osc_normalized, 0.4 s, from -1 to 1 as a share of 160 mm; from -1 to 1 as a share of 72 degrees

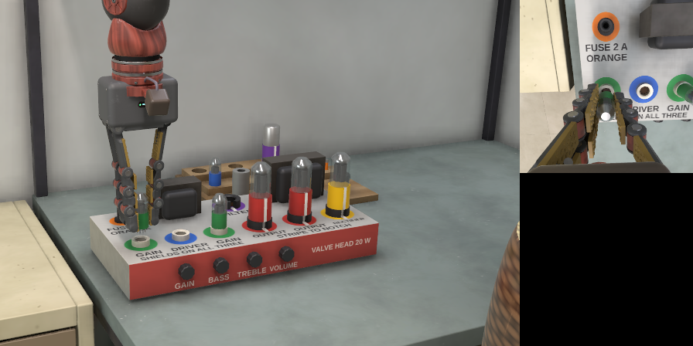R 582 344 103, -1 0 -100, -1 -100 0, 19. Base. Camera -405 690 505, 84 -44 -32, -46 -89 3

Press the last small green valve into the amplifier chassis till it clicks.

[-0.007, -0.004, -0.001, 0.000, 0.000, 0.000, 0.85, 0.000, 0.000, 0.000]
